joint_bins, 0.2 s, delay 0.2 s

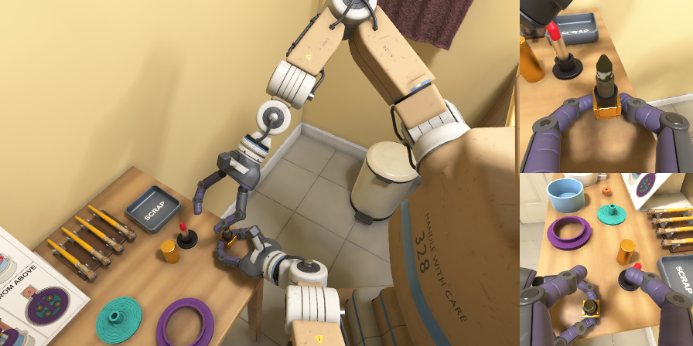R joints -36 133 36 123 -15 -5 -152, 493 -181 115, 58 54 -61, 69 -73 1, 43, tips 0 -30 146, 0 29 146. L joints 94 -7 -106 91 -24 -45 -151, 460 -180 17, 60 -64 -48, -73 -69 0, 20, tips 0 19 144, 0 -18 146. Torso joints 331. Base. Camera 417 152 666, -5 -63 -78, -100 7 1

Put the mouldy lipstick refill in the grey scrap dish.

109 128 125 128 141 114 113 87 128 128 128 128 128 128 128 128 128 128 128 128 128 11 128 128 128 128 128 128 128 128 128 128
